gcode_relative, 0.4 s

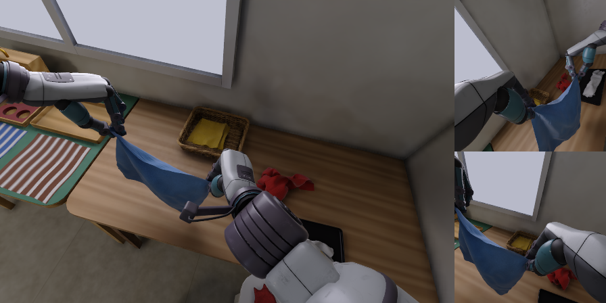R 659 -78 303, 4 41 -91, 96 25 15, 0, tips 20 48 154, 30 63 155, 6 61 154. L 630 160 384, 13 -17 -98, -91 36 -19, 0, tips 19 -49 154, 31 -64 155, 6 -59 154. Base. Camera 441 -191 777, 54 22 -81, 46 -89 7

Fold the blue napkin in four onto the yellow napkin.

T1 G91 G1 X-3.5 Y-14.8 Z25.4 A-7.8 B-1.1 C2.9 S0.0
T2 G91 G1 X-18.6 Y-6.2 Z-22.6 A1.1 B1.0 C7.3 S0.0
